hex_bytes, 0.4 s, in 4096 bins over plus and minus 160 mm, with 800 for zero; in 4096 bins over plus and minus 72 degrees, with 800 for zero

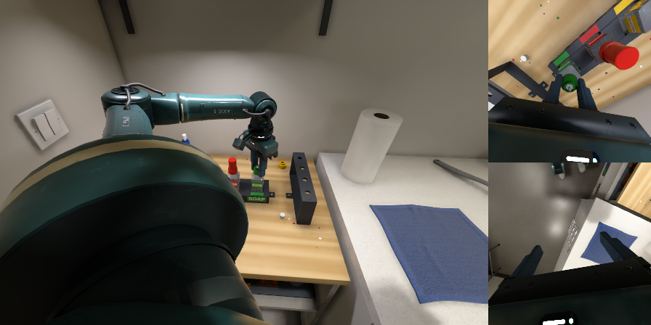R 378 179 4, 0 100 0, -50 0 87, 110. L 44 427 517, 0 100 0, -54 0 84, 29. Base. Head 60 38. Camera 1418, 0 61 79, 100 0 0

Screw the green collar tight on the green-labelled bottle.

8008008008008008000008008058027FC7F87E69A0800800800800800
